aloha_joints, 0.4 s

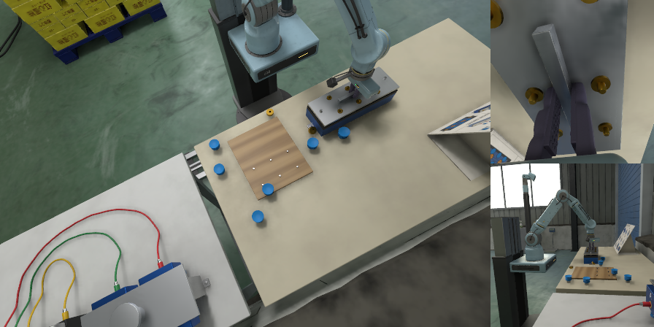R joints -4 33 16 112 -26 43 -73, 512 131 95, 0 0 -100, -100 -2 0, 11. Torso joints 540. Base. Camera 899 -348 837, -40 3 -92, 42 90 -15
[-0.065, 0.572, 0.287, 1.952, -0.447, 0.750, -1.278, 0.16, 0.540, 0.000, 0.000, 0.000]

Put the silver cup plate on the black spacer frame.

[-0.069, 0.575, 0.283, 1.955, -0.444, 0.743, -1.262, 0.00, 0.540, 0.000, 0.000, 0.000]
